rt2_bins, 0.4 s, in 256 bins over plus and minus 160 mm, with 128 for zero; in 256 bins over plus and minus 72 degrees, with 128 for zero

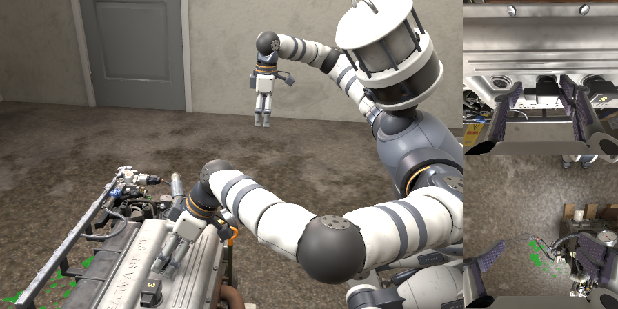R 440 -301 712, 0 0 -100, 0 100 0, 120. L 607 211 592, 47 1 -88, 0 100 1, 68. Camera 397 816 1167, 11 -88 -46, -99 -13 1

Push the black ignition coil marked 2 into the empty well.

0 128 128 128 128 128 128 0 131 128 136 128 128 128 111
